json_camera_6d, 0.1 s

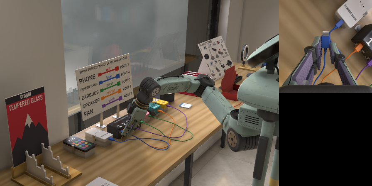R -58 172 1607, -42 80 42, -18 -52 83, 16. Base. Camera 830, 1 -94 -35
{"arm": {"position": [-0.058, 0.172, 1.607], "rotation": [-0.889, -0.279, -0.364, -0.177, -0.524, 0.833], "gripper": 0.016}, "base": [0.000, 0.000, 0.000]}

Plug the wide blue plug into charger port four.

{"arm": {"position": [-0.045, 0.154, 1.635], "rotation": [-0.881, -0.391, -0.265, -0.030, -0.513, 0.858], "gripper": 0.000}, "base": [0.000, 0.000, 0.000]}
